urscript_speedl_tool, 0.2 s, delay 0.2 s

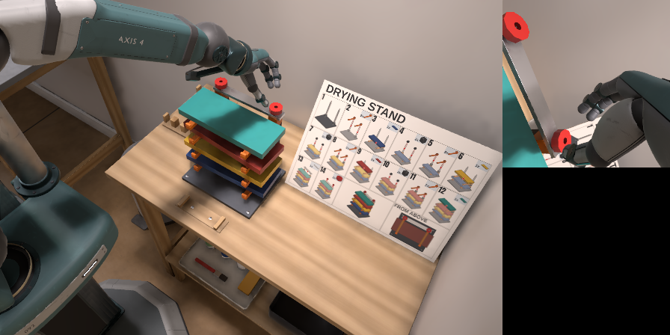R 43 580 666, 43 90 -10, 35 -6 93, 45, tips 15 17 124, 24 77 125, 6 77 125. Base. Camera 874, 0 79 61, 100 -1 0

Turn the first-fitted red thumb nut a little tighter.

speedl(in_tool([0.033, -0.004, 0.070, -0.01, -0.06, -0.06]), a=5)
rq_move(136)
set_thumb([0.000, 0.000, 0.000])
set_index([0.000, 0.000, 0.000])
set_middle([0.000, 0.000, 0.000])
set_base([0.000, 0.000, 0.00])
